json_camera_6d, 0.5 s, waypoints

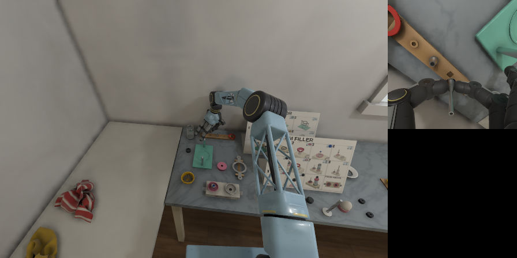R 119 18 1249, -9 75 66, -81 33 -49, 8, tips 0 -19 157, 30 105 171, 0 13 159, -30 108 170. Base. Camera 1737, 0 -73 -68
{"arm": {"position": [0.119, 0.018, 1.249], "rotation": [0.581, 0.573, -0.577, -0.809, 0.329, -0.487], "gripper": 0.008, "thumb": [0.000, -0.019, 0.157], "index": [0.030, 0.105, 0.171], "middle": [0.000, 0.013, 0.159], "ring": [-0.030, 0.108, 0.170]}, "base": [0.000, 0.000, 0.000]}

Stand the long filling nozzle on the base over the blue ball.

{"arm": {"position": [0.119, 0.011, 1.243], "rotation": [0.581, 0.572, -0.578, -0.809, 0.328, -0.488], "gripper": 0.000, "thumb": [0.000, -0.014, 0.155], "index": [0.030, 0.095, 0.175], "middle": [0.000, 0.004, 0.155], "ring": [-0.030, 0.108, 0.170]}, "base": [0.000, 0.000, 0.000]}
